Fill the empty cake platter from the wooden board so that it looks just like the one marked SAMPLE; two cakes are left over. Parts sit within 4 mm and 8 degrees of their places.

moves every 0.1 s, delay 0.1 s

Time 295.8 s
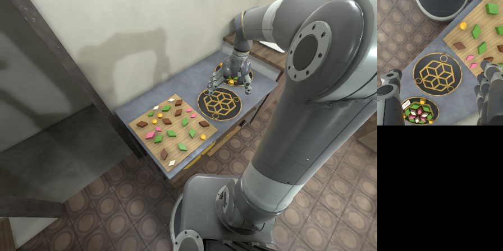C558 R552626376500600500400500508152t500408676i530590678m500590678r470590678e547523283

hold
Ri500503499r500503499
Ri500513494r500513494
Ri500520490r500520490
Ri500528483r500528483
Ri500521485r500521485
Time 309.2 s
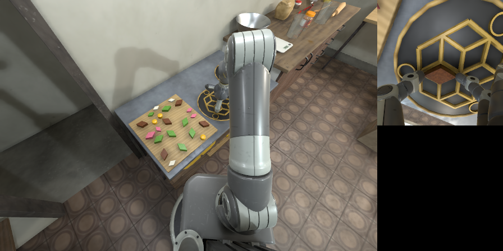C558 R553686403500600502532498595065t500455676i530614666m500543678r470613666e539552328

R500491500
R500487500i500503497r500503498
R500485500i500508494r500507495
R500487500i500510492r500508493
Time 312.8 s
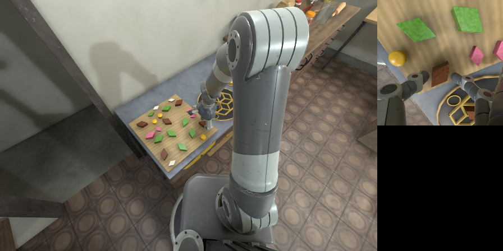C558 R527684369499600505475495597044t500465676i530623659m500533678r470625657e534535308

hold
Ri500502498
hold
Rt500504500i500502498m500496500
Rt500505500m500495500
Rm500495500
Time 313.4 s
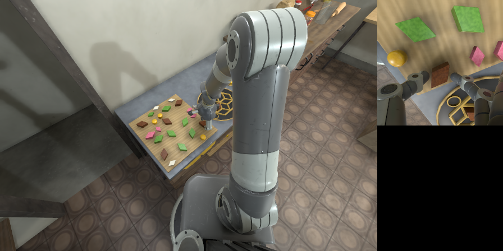C558 R527684369499600505475495597039t500468676i530622659m500530678r470625657e534535308

Rt500505500m500495500
Rt500504500m500495500
Rt500504500m500495500
Rt500501500i500502498m500497499r500499501
Rt500502499i500499500m500496498r500495505
R500499500i500498502r500493506
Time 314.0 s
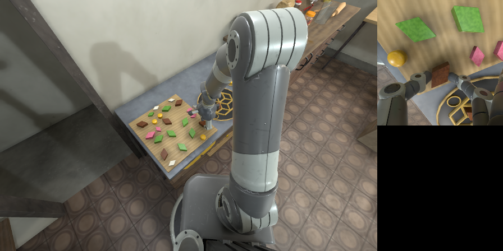C558 R527684369499600505475495597032t500471676i530622660m500526678r470624657e534535308

R500495500m500497499r500493506
R501488500i500500499r500496503
R501479502r500496503
R503473508500502500500
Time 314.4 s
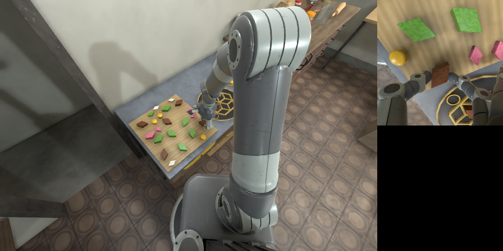C558 R527681369499600505475495597032t500471676i530617664m500526678r470617663e535533304

R509474524500506500500i500503498r500497502
R516478540499510500500e499506510
R521486552499514500500
R522493558500517500500
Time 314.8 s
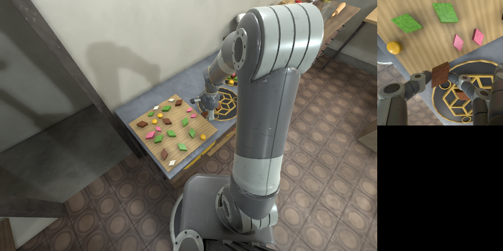C558 R533670382499600505487495599032t500471676i530616664m500526678r470614666e535535308

R523498560500518500500
R523502559501518500500
R521506554501516500500
R519509548501513500500
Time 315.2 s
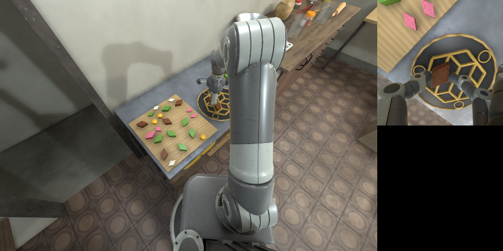C558 R543669408501600504514496599032t500471676i530617664m500526678r470614666e535548324

R516512538501510500500
R510515528502507500500
R505515515502504500500
R502514505
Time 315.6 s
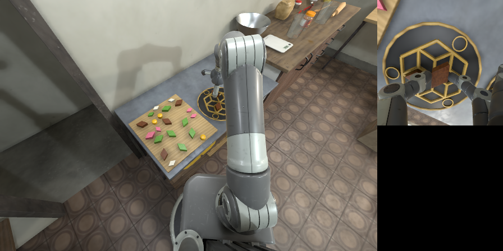C558 R549675423501600504528496596032t500471676i530617664m500526678r470614666e537560334

R501510501
R500506499
hold
R499500500
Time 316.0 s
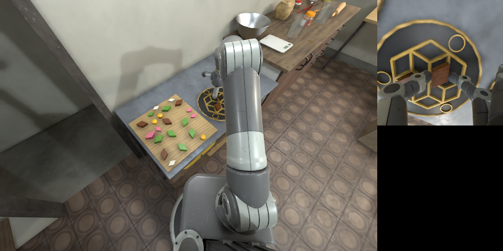C558 R550679423501600505528495596032t500471676i530617664m500526678r470614666e537561335

hold
hold
R500505500
R500510500500499500500
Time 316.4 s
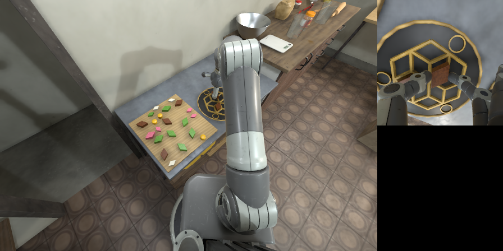C558 R549679424501600505528495596032t500471676i530617664m500526678r470614666e537561335

R500512500
R500511500
R499509499
R500506500
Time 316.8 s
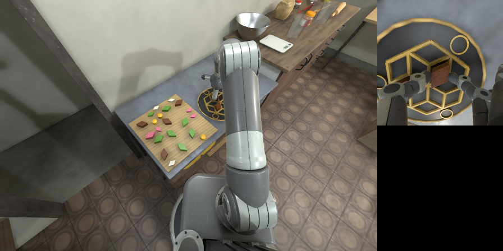C558 R549685423501600505527495596032t500471676i530617664m500526678r470614666e537564337

R500503500
hold
hold
R500499500
